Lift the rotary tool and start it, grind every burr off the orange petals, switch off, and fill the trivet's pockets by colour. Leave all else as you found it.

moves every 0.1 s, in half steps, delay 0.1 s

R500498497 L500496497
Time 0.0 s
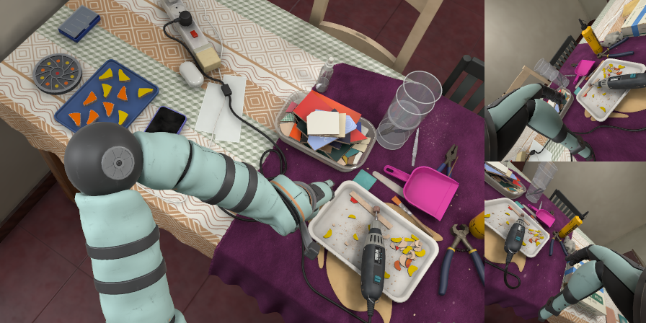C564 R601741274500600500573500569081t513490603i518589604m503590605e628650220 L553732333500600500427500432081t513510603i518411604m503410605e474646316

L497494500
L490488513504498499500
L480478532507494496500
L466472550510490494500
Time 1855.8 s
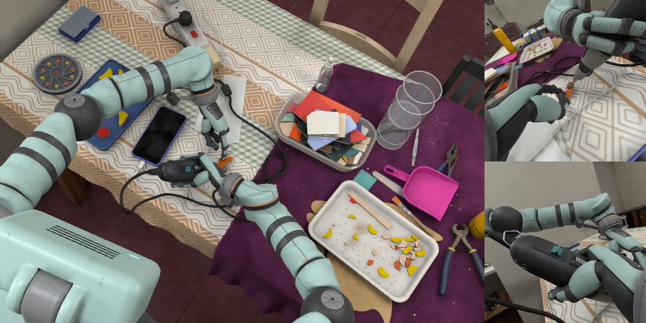C564 R487768368406533492485482597013t512514606i521547604m505533591e557734287 L504786396473592472414491550000t528434579i524409602m505466554e441730379

hold
hold
R500496500499498498500
Li494515503
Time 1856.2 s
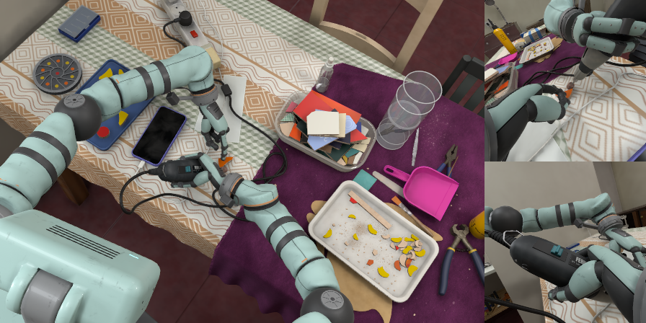C564 R487768368406533491485482597013t512514606i521547604m505533591e557733287 L504786396473592472414491550000t528434579i524409603m505466554e441730379

R500494500500498500500
hold
R500496500 Li495514503
R499498498 Li495513503
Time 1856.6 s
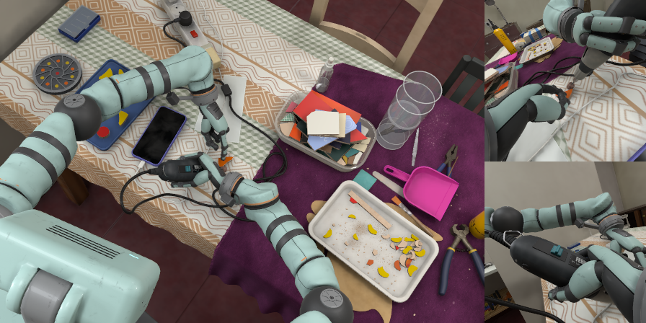C564 R487768368406532490484483597013t512514606i521547604m505532591e557733287 L504786396473592472414491550000t528434579i524410603m505466554e441730379

hold
Li494512503
R499496498 Li494512503
Li494511503
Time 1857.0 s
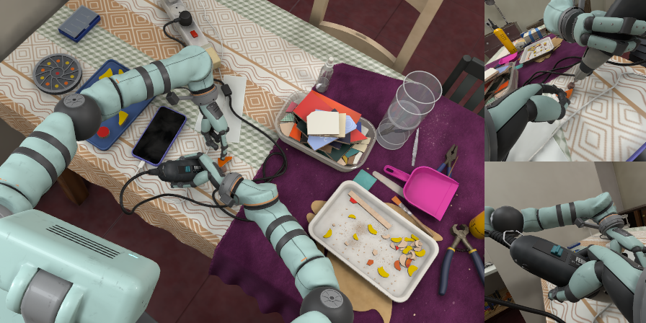C564 R487768368406532490484483597013t512514606i521547604m505532591e557733287 L504786396473592472414491550000t528434579i524410603m505466554e441730379

R499496498
Li494510503
hold
R499496498
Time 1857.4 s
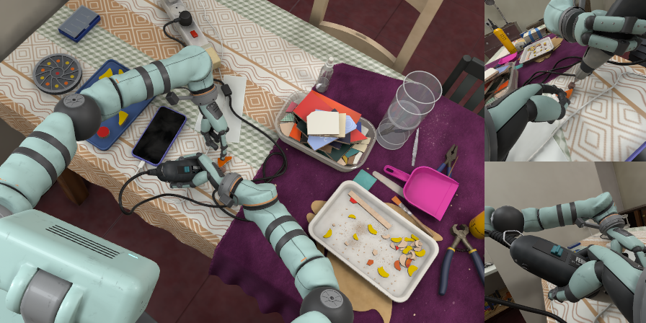C564 R486768368406532490484483597013t512514606i521547604m505532591e557733287 L504786396473592472414490550000t528434579i524409603m505466554e441730379

Li494510502
hold
Li493509502
hold
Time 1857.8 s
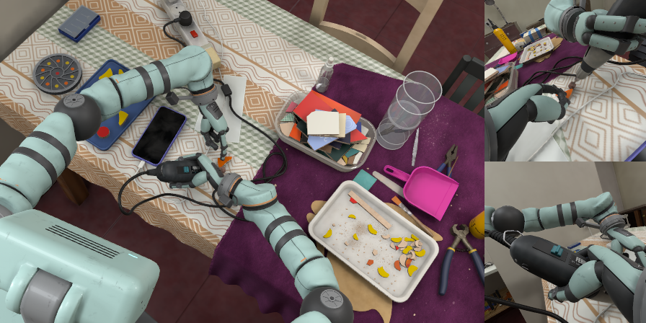C564 R486768368406532490484483597013t512514606i521547604m505533591e557733287 L504786396473592472414490550000t528434579i524409602m505466554e441730379

hold
hold
hold
Li493508503
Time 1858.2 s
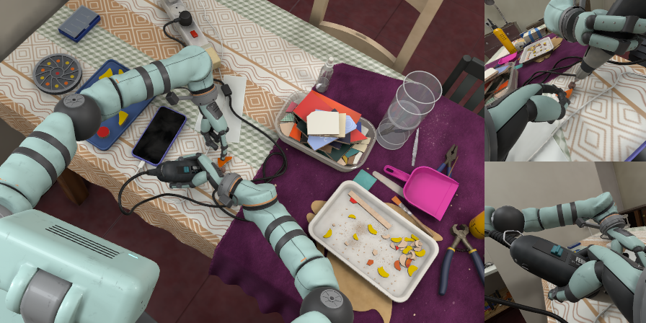C564 R486768368406532490484483597013t512514606i521547604m505532591e557733287 L504786396473592472414490550000t528434579i524409602m505466554e441730379

hold
hold
Li493508502
hold
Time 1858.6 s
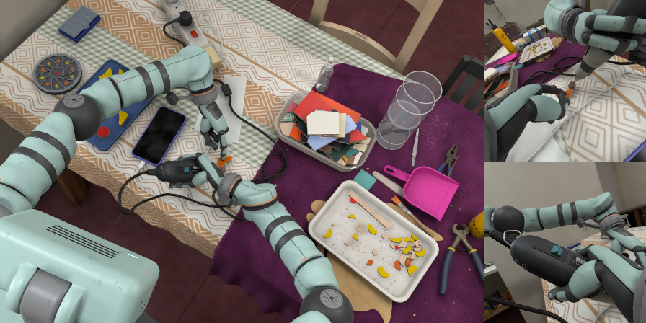C564 R486768368406532490484483597013t512514606i521547604m505532591e557733287 L503786396473592472414490550000t528434579i524408602m505466554e441730379

hold
hold
Li493510503
hold
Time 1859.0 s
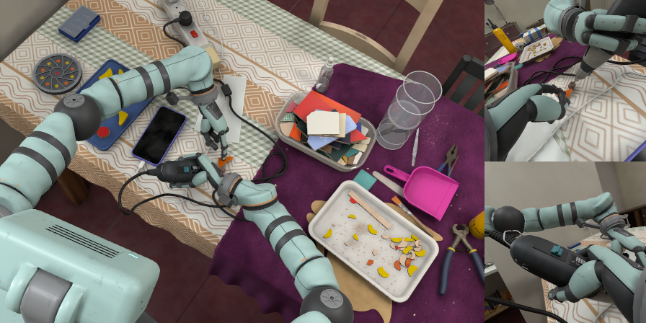C564 R486768368406532490484483597013t512514606i521547604m505533591e557733287 L504786396473592472414490550000t528434579i524407602m505466554e441730379

hold
Li494511503
hold
hold
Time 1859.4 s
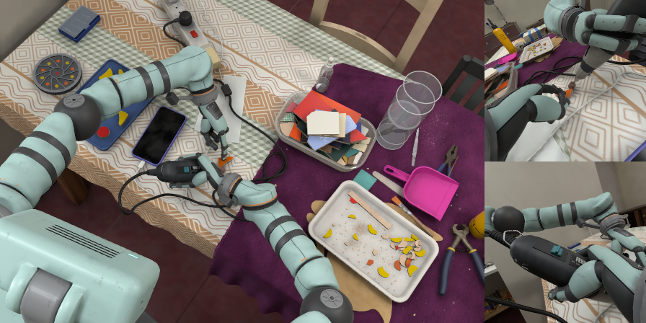C564 R486768368406532490484483597013t512514606i521547604m505533591e557733287 L504786396473592472414490550000t528434579i524407602m505466554e441730379

hold
Li494511503
hold
Li494512503
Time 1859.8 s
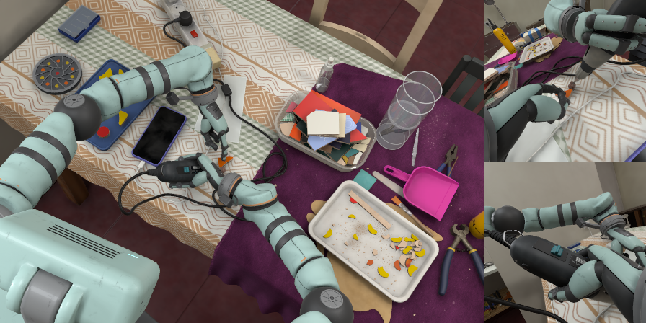C564 R486768368406532490484483597013t512514606i521547604m505533591e557733287 L504786396473592472414490550000t528434579i524407602m505466554e441730379

hold
hold
hold
Li494512504
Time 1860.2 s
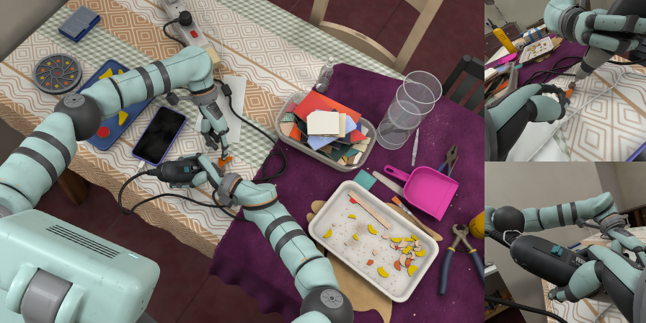C564 R486768368406532490484483597013t512514606i521547604m505533591e557733287 L504786396473592472414490550000t528434579i524407601m505466554e441730379

hold
hold
R503496500
hold
